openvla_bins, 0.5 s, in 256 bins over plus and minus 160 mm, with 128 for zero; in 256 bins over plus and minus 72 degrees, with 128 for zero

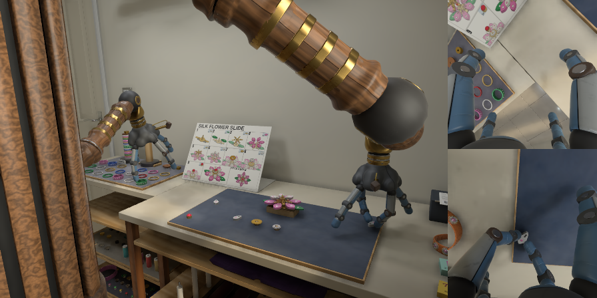R 456 216 936, 3 98 21, -29 -20 94, 14, tips 0 -17 179, 135 0 166, 0 17 178, -135 0 166. L -297 57 1306, 22 85 48, 83 9 -55, 195, tips 0 110 179, 110 0 179, 0 -110 179, -110 0 179. Base. Camera 470, -4 -98 -21

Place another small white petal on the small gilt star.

76 79 146 129 161 135 0 128 128 128 124 128 130 128 128 128 132 128 130 128 128 128 128 128 128 255 128 128 128 128 128 128 128 128 128 128 128 128 128 128 128
